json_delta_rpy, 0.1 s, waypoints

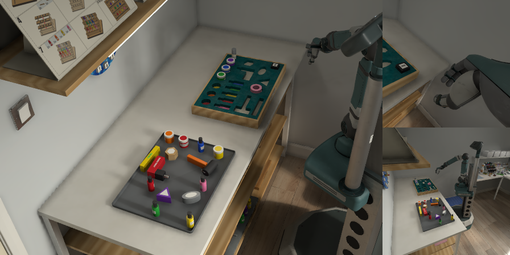R 466 -219 153, 30 6 -95, 66 -73 16, 31, tips 15 24 124, 21 69 125, 4 70 125. Base. Camera -615 1258 1338, 60 -45 -66, -63 -77 -6

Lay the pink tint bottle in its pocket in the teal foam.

{"arm": {"position": {"x": 30.4, "y": 106.9, "z": 1.9}, "rotation": {"roll": 2.7, "pitch": -5.3, "yaw": 9.3}, "thumb": {"thumb_x": 0.0, "thumb_y": -0.8, "thumb_z": 0.0}, "index": {"index_x": 0.0, "index_y": 1.4, "index_z": 0.0}, "middle": {"middle_x": 0.0, "middle_y": 0.1, "middle_z": 0.0}}}
